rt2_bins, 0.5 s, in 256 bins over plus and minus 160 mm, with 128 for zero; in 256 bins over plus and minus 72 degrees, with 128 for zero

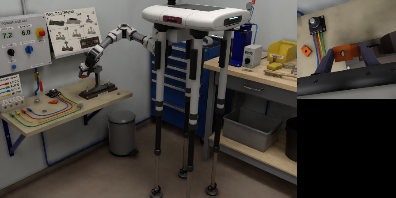R 647 363 166, 62 -1 -79, -1 -100 0, 60. Base. Camera -1084 1505 880, 63 -66 -41, -72 -69 0

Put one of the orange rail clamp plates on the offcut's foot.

0 107 116 89 128 127 129 139 128 128 128
